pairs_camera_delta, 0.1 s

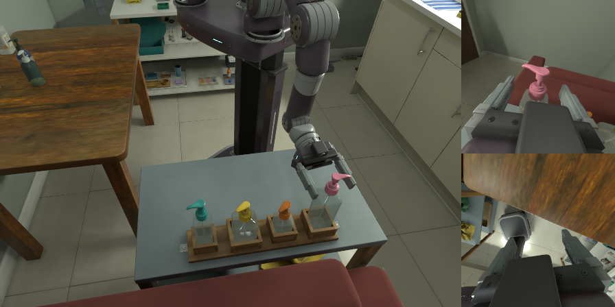R -509 -545 1106, 0 69 72, -68 -53 51, 94. L 254 86 739, 30 80 -51, -95 22 -21, 94. Camera 789, 0 -69 -72

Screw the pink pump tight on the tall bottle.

R: position x=+0 y=+0 z=+0 | L: position x=+0 y=+0 z=-2 rotation rx=+14.3 ry=-3.4 rz=+3.3
